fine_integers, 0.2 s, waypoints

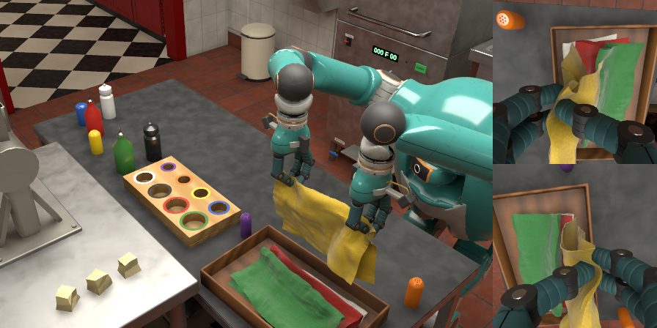R 581 -108 229, 2 0 -100, -100 2 -2, 0, tips 0 8 141, 12 19 146, -12 23 145. L 584 94 233, 2 0 -100, 100 -2 2, 0, tips 0 -8 138, 12 -17 145, -12 -16 145. Base. Camera 1237 502 902, -54 -61 -57, -75 66 0
58146,-10841,22916,-21937,22332,-164,0,0,794,14067,1152,1852,14595,-1151,2324,14457,58424,9363,23255,22348,21884,135,0,0,-783,13757,1151,-1664,14530,-1152,-1572,14527,0,0,0

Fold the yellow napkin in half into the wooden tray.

59874,-10869,22817,-21900,22101,-413,0,0,2527,12750,1152,-520,13613,-1152,1032,14049,59999,9325,22955,22196,21924,282,0,0,-2050,12921,1152,240,13705,-1152,423,13622,-3,-10,0
